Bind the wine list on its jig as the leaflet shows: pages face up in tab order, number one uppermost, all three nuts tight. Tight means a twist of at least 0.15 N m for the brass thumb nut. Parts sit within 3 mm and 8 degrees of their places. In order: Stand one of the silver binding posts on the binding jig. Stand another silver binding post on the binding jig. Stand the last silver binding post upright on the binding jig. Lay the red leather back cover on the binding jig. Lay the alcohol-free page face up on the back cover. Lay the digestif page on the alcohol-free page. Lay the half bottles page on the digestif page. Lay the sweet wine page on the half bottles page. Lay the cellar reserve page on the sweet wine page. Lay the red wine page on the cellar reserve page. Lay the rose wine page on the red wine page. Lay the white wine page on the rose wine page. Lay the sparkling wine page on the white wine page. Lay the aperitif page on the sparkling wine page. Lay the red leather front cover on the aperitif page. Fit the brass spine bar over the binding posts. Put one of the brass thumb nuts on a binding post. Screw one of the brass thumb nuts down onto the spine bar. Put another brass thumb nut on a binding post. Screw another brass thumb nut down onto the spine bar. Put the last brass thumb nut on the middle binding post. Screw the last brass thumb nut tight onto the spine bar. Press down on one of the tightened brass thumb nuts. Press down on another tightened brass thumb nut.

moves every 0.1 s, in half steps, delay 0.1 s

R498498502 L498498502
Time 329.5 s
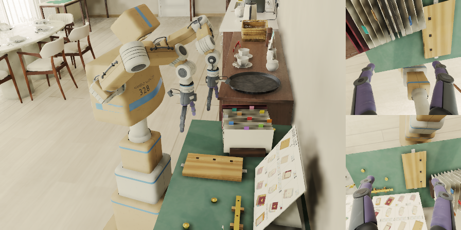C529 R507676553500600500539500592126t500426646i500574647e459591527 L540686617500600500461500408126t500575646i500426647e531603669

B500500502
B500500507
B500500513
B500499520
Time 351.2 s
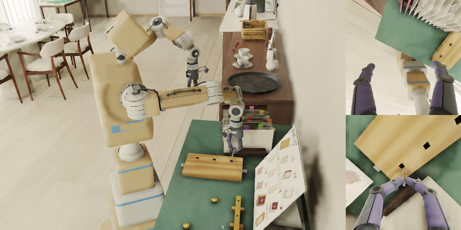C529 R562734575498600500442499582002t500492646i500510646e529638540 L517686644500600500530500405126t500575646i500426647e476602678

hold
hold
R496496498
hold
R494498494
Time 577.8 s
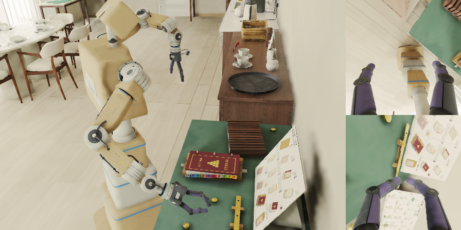C529 R518728473589544486545411510012t500485646i500514646e416669513 L499677686500600500542501409126t500575646i500426647e456598716

B521465457
B515475470
B510485482
hold
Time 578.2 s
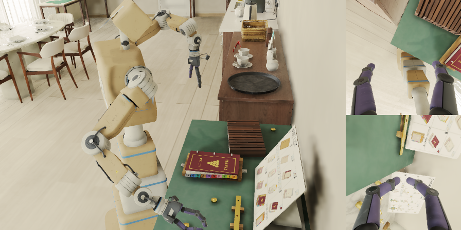C529 R513728451586544475546411504012t500485646i500514646e416669505 L521676665500600501530501405126t500575646i500426647e482598702

hold
hold
hold
hold
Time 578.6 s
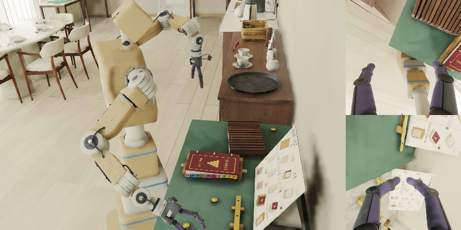C529 R511728450586544474546411504012t500485646i500514646e416669504 L523676664500600500529500404126t500575646i500426647e485598700

hold
hold
hold
hold
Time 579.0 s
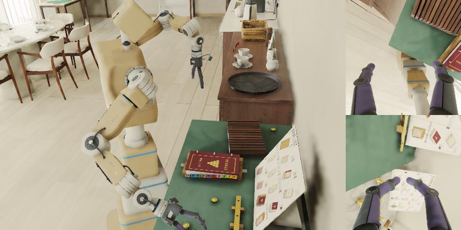C529 R512728450586544474546411504012t500485646i500514646e417669504 L523677664500600500529500404126t500575646i500426647e485598700

hold
hold
Re505518514
Re512538529
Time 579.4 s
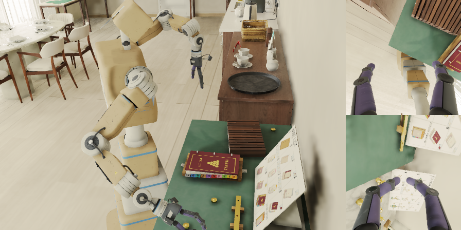C529 R512728450586544474546411504012t500485646i500514646e417669504 L523677664500600500529500404126t500575646i500426647e485598700

Re519550539
Re527550536
Re532548532
Rt500498500i500502500e538546529
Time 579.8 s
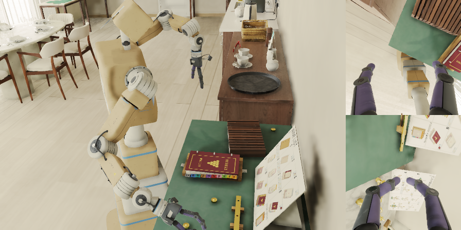C529 R512728450586544474546411504012t500485646i500514646e420678511 L523676664500600500529500404126t500575646i500426647e485598700

R503498508491494509500t500490500i500510500e530532520
R511498517477484520500e510508505
R516496523468478526500
R520496525464474529500
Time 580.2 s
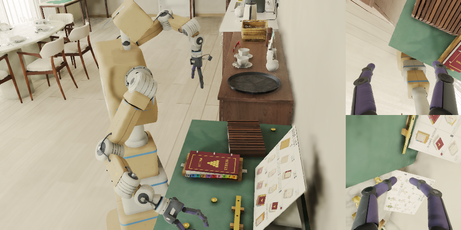C529 R514728452584549475553417516029t500477646i500522646e425685515 L523676664500600500529500404126t500575646i500426647e485598700

R522498528464472529500
R522498530464472529500
R522498532466470529500
R524496530468470530500
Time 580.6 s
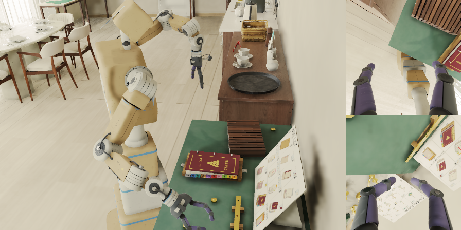C529 R519729458577560477562438548032t500475646i500524646e424682512 L523677664500600500529500404126t500575646i500426647e485598700

R524498530468468528500
R522498528470466528500
R522498526472464528500
R524496526472464528500
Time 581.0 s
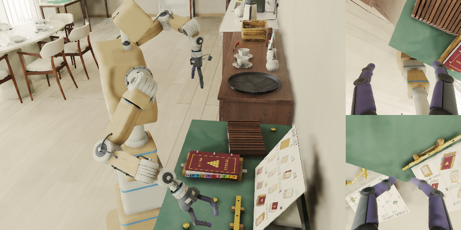C529 R524729464568570480558466574032t500475646i500524646e426679505 L523677664500600500529500404126t500575646i500426647e485598700

R522498526474464526500
R522498524476462526500
R522496522476462526500
R522496522478460526500
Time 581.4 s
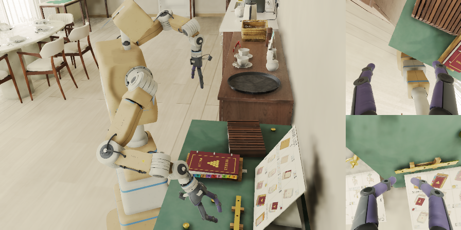C529 R529730469558579483538492592032t500475646i500524646e433674495 L523677664500600500529500404126t500575646i500426647e485598700

R522496520480458526500
R521498518480458526500
R521498518482458525500
R521496518484456525500
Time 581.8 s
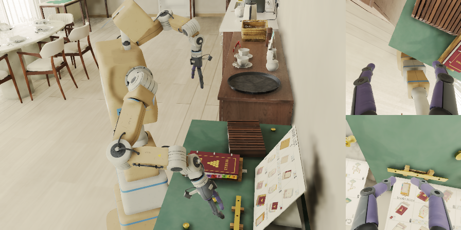C529 R534730474547587486508512599032t500475646i500524646e444667484 L523677664500600500529500404126t500575646i500426647e485598700

R519496519484454523500
R519496517486454523500
R519496515488454523500
R519496515490454523500
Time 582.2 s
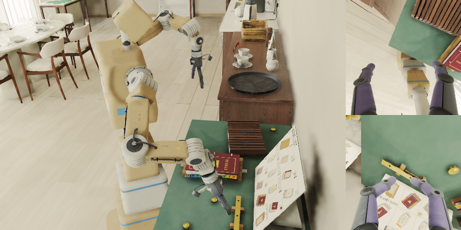C529 R539730477536593489472522594032t500475646i500524646e459659477 L523676664500600500529500404126t500575646i500426647e485598700

R521496515490452523500
R521496513492452523500
R519494513495458518500e574442497
R517494513497468512500e562448501
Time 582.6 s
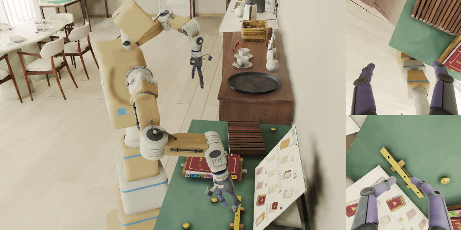C529 R543731480523597493438520576032t500475646i500524646e475649475 L523677664500600500529500404126t500575646i500426647e485598700

R513496509499474510500e553458506
R513496507499476510500
R514496505499472510500
R519498509499464514500
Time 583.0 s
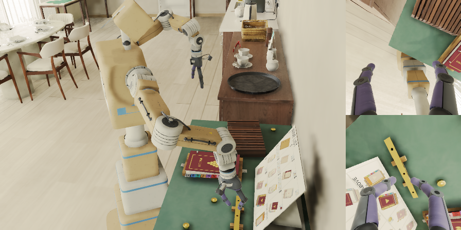C529 R547731481516599495423516562032t500475646i500524646e486640476 L523676664500600500529500404126t500575646i500426647e485598700

R521502516499458516500
R523504518499452518500e565534543
R519508517501454518500e569516545
R515512513501466512500e553510538
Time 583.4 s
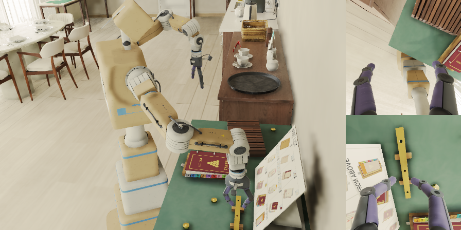C529 R552733484505600499406505534032t500475646i500524646e496649482 L523677664500600500529500404126t500575646i500426647e485598700

R509514509500478506500e538510529
R502508504500490502500
hold
hold
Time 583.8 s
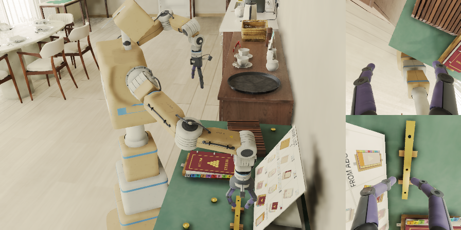C529 R554735485500600501402500521032t500475646i500524646e504650488 L523676664500600500529500404126t500575646i500426647e485598700

hold
hold
R490510495
R481524489e494502496
R481532491e496504498
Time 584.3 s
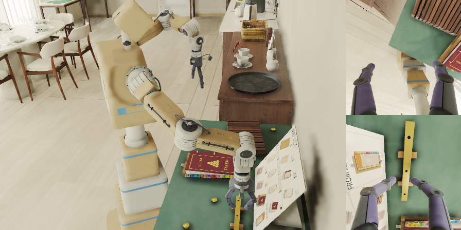C529 R553737484500600500402500521032t500475646i500524646e504650487 L523677664500600500529500404126t500575646i500426647e485598700

R486536495
R492534499
R496528500
R496514502498500498500
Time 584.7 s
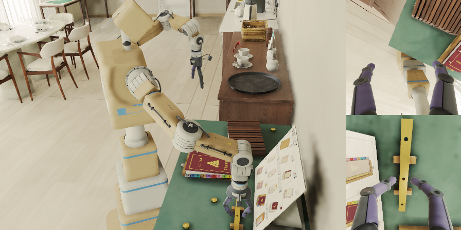C529 R551745483500600500402500521032t500475646i500524646e503652488 L523676664500600500529500404126t500575646i500426647e485598700

R496502502
hold
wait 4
R494496502
hold
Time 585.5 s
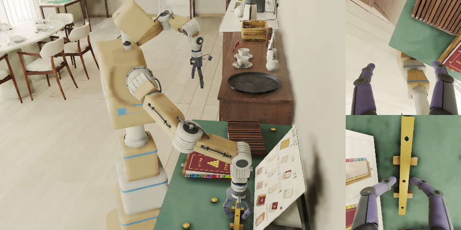C529 R551747483500600500402500521032t500475646i500524646e503653488 L523676664500600500529500404126t500575646i500426647e485598700

hold
hold
Rt500504500i500496500
hold
Rt500504500i500496500
